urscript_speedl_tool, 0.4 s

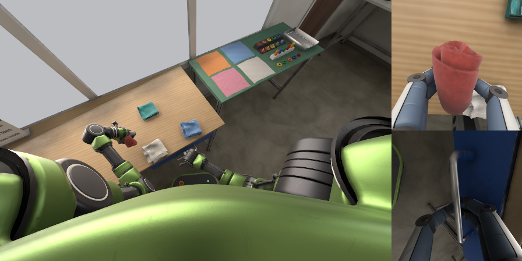R -64 948 231, -32 79 53, -41 -62 67, 0, tips 0 -4 144, 12 3 145, -12 2 145. L -421 776 288, -7 99 12, 88 1 47, 16, tips 0 17 144, 12 -16 145, -12 -15 145. Base. Head -5 66. Camera 1662, 0 91 41, 100 0 0

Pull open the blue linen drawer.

speedl(in_tool([0.001, -0.014, -0.009, 0.00, 0.00, 0.00]), a=5) # right
rq_move(255) # right
set_thumb([0.000, -0.002, 0.003]) # right
set_index([0.000, 0.000, 0.000]) # right
set_middle([0.000, 0.000, 0.000]) # right
speedl(in_tool([0.000, 0.000, 0.000, 0.00, 0.00, 0.00]), a=5) # left
rq_move(252) # left
set_thumb([0.000, 0.000, 0.000]) # left
set_index([0.000, 0.000, 0.000]) # left
set_middle([0.000, 0.000, 0.000]) # left
set_base([0.000, 0.000, 0.000])
set_head([0.00, 0.00])
